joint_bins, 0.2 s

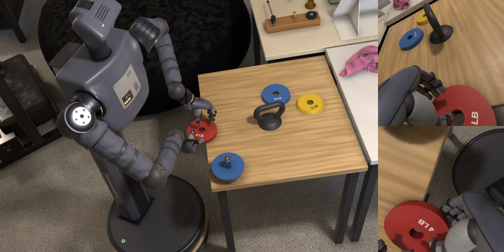R joints 44 -1 -119 85 32 -37 -168, 209 210 23, -17 91 -37, 11 -36 -93, 34, tips 15 22 124, 22 71 125, 4 71 125, -12 71 122, -27 74 109. L joints -36 50 -32 127 -23 -69 112, 236 285 62, 6 -16 -98, -72 -69 7, 38, tips 15 -21 124, 21 -74 126, 4 -73 125, -13 -73 121, -27 -75 109. Torso joints 810. Base. Camera 974 -872 1640, -38 53 -76, 89 44 -14

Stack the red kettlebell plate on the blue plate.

128 128 128 129 128 128 128 51 128 128 128 128 128 128 128 128 128 128 129 128 128 128 128 125 129 145 133 168 116 144 92 128 126 128 128 128 128 128 128 128 128 128 128 128 128 128 127 128 128 128
